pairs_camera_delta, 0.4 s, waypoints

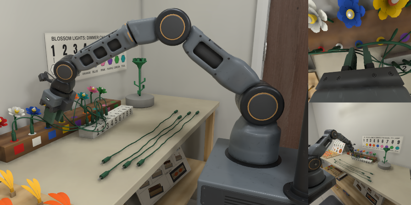R -338 48 895, -41 81 41, 43 -22 87, 20. Base. Camera 366, 0 -97 -25

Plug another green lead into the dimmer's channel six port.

position x=+74 y=-129 z=+9 rotation rx=-4.6 ry=-10.2 rz=-16.1 | base forward=+0 left=+0 turn_left=+0.0
